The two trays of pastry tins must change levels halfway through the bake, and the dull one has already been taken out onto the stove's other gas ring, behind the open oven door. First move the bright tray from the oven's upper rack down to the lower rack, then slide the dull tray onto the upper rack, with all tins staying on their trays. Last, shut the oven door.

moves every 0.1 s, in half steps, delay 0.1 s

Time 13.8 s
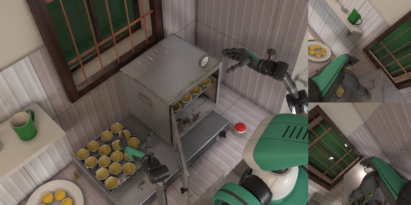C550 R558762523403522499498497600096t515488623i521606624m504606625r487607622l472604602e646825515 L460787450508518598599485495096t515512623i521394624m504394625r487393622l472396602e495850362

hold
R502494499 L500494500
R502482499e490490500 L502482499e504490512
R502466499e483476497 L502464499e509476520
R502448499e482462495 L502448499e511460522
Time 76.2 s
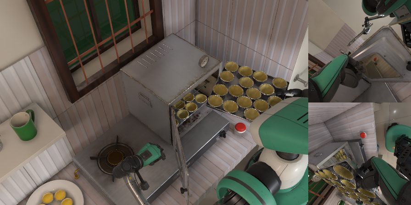C550 R618812510402490515491599510000t515541622i520552624m504552624r488551621l472550608e672830422 L483819443531586542432550447000t513459619i526445627m503451626r487449621l473447610e498823355

R473584476499504504500e458496435 L518492510500492476500t499506501i498502499m501499500
R469574474501502506500m499489494e482476437 L512494508501494481500t501502501i498502499
R470568472500502507500e502460443 L507494505501496488500t502501502i498501500
R475558473500502507500e512458455 L503498502499498494500t503500501i498503499m500502499
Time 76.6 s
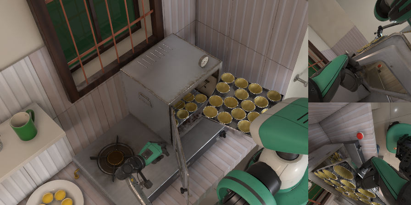C550 R612828506402489517491599511000t515541622i520552624m505552624r488551621l473550608e668826410 L486817445542580544444561444005t510468621i524447626m504449626r487449621l473447610e500825355

R480546476t502529485m501487492e513466467 L504498501t504483495i497513496m501506497
R484530484501500506500e511476481 Lt506467485i497521490m501510494
R488518489e510484490 Lt506465481i497520489m501510494
R495508494 Lt505476487i499515492m501507496
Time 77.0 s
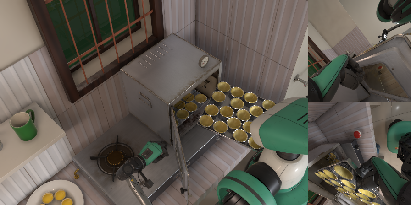C550 R608837502402487518489599512000t515541622i520552624m503551624r488551621l472550608e670821405 L487817445543579543445561443000t512457619i520454624m504453624r487449621l473447610e500825355

Lt504484492i501511495m501505497
Lt503492496i502506498m500504498
Lt503499499i505502500m500501499
R498496499498500506500r500494497l501499500 Lt502508502i505498501m499499501
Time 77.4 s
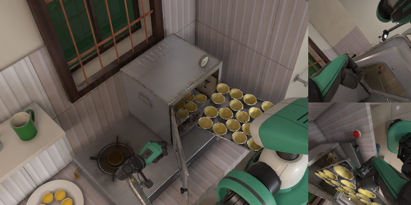C550 R608838501402487517489599512000t515541622i520552624m503551624r488551621l472550608e671820405 L487817445543579543445561443000t512457619i520453624m504451625r487449621l473447610e500825355

Lt501509502i501495501m499498501
hold
R500498500 Lt502492498i500504499m501503499
Lt504474489i498512494m501508496
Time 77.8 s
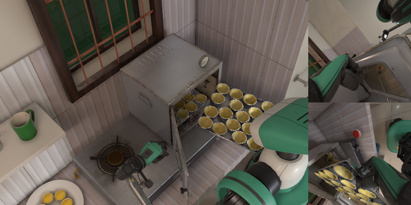C550 R608838501402487518489599511000t515541622i520552624m503551624r487550621l472550609e671820405 L487817445543579543445561443000t513465621i522453625m503450626r487449621l473447610e500825355

R499500502 L500500500t506464480i498518489m502511493
R497502501l500498499 Lt505473485i500516491m501508495
Lt505482491i503512494m502505497
L498500499t504491495i503507497m502503498
